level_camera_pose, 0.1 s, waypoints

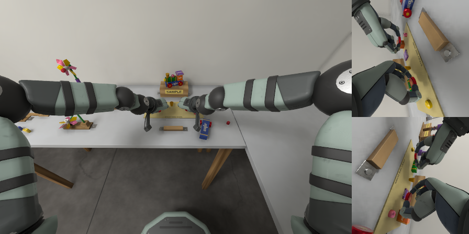R 60 434 457, 26 81 52, -86 -4 50, 12, tips 14 23 90, 14 58 91, 5 37 54, -8 35 48. L -83 442 458, -27 82 51, -87 2 -48, 13, tips 15 -21 91, 14 -55 92, 6 -37 53, -8 -35 48. Base. Head 0 47. Camera 474, 0 73 68, 100 0 0
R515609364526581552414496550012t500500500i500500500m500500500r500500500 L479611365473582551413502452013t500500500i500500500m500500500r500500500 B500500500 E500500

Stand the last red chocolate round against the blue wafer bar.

R518603360516589543422484561000t501505498i500497499 L486608360485591538417509445000t499498498i501506498r499499500 B499499500 E496500
